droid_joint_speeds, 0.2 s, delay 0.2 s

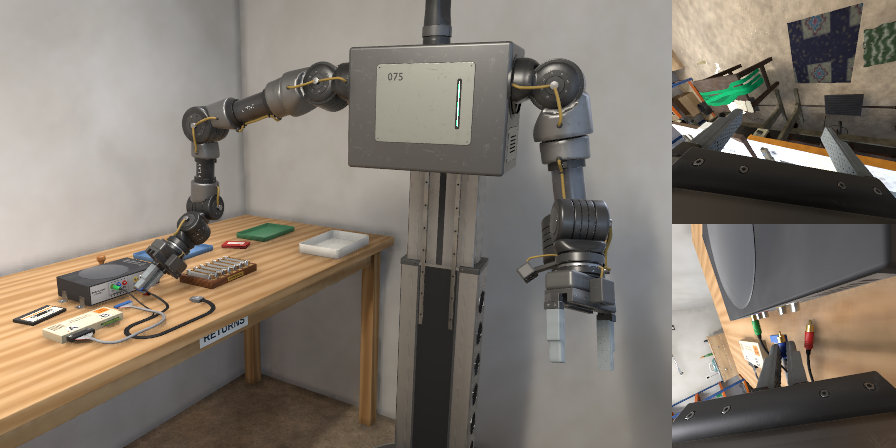R joints 13 80 -105 82 51 -18 4, 288 -697 36, 73 -25 -64, -64 7 -76, 9. L joints 1 12 1 125 20 -99 42, 467 362 155, 47 13 -87, -77 54 -33, 110. Torso joints 865. Base. Camera 1283 360 520, -87 -43 -22, -44 90 1

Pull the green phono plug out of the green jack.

[0.00, 0.00, 0.00, 0.00, 0.01, 0.00, 0.00, 0.80, -0.01, 0.00, 0.00, 0.01, 0.00, 0.00, 0.00, 0.00, 0.000, 0.000, 0.000, 0.00]
